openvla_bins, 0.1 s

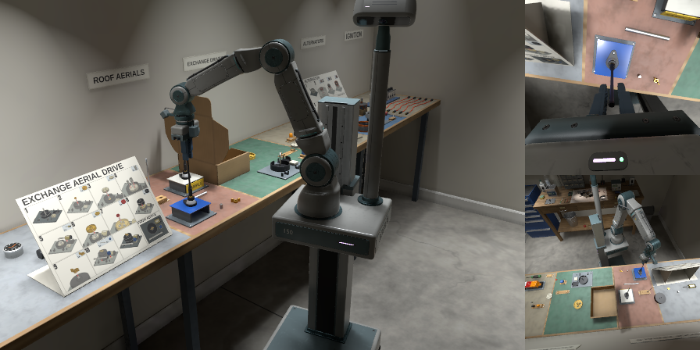R -268 -69 1622, 1 93 38, 40 -35 85, 16. Base. Camera 1637, -2 -93 -38

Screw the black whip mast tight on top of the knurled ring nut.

128 128 128 128 128 128 1 128 128 128
